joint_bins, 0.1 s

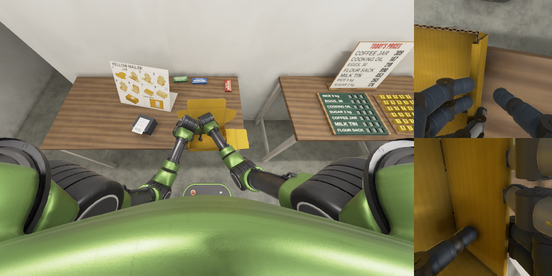R joints -29 13 75 2 -79 -61, 509 117 58, 9 72 -69, -8 70 71, 14, tips 0 -16 145, 12 14 147, -12 16 146. L joints -21 -2 103 -34 -108 -73, 446 133 94, 10 -12 -99, -4 99 -12, 20, tips 0 20 146, 12 -17 143, -12 -18 146. Torso joints 708. Base. Head 0 66. Camera 90 -1 910, 41 0 -91, 0 -100 0

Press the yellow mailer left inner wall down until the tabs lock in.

128 128 128 128 128 128 0 128 128 128 128 128 128 128 128 128 128 128 128 128 128 128 48 128 128 128 128 128 128 128 128 128 128 128 128 128 128 128
